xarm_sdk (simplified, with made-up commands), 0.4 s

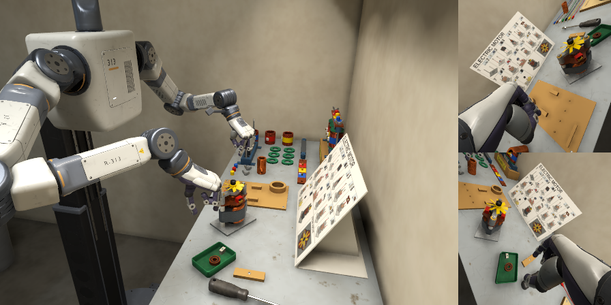R 441 -195 196, -1 -1 -100, 86 51 -1, 25, tips 15 19 125, 15 75 125, 6 43 74, -9 40 66, -21 39 59. L 443 251 163, -3 1 -100, -87 49 3, 0, tips 21 -43 80, 18 -44 123, 6 -44 74, -10 -41 66, -22 -39 60. Base. Camera 668 -846 644, -22 89 -39, 97 24 -1
right.set_servo_cartesian([441.2, -195.1, 196.2, -179.2, 0.1, 120.4])
right.set_gripper_position(220)
right.move_thumb(15.1, 19.2, 124.5)
right.move_index(15.4, 74.7, 125.4)
right.move_middle(6.1, 43.5, 74.1)
right.move_ring(-9.5, 40.4, 65.7)
right.move_little(-21.2, 38.8, 59.5)
left.set_servo_cartesian([443.2, 251.0, 162.8, 178.4, -0.5, -119.6])
left.set_gripper_position(0)
left.move_thumb(20.8, -43.3, 80.5)
left.move_index(18.1, -44.4, 123.3)
left.move_middle(6.4, -43.8, 74.4)
left.move_ring(-10.2, -40.6, 65.7)
left.move_little(-22.4, -38.8, 59.7)
base.move(0.0, 0.0, 0.0)

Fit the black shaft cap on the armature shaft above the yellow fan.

right.set_servo_cartesian([440.6, -200.6, 175.7, -179.2, 0.1, 119.9])
right.set_gripper_position(217)
right.move_thumb(15.4, 19.9, 124.0)
right.move_index(15.5, 74.0, 125.4)
right.move_ring(-9.6, 40.4, 64.8)
right.move_little(-21.0, 38.8, 59.6)
left.set_servo_cartesian([443.3, 251.3, 162.4, 178.4, -0.5, -119.6])
left.move_thumb(21.0, -44.0, 80.1)
left.move_index(17.8, -46.1, 123.5)
left.move_middle(6.5, -43.8, 74.3)
left.move_ring(-10.2, -40.6, 65.6)
left.move_little(-22.4, -38.5, 59.2)
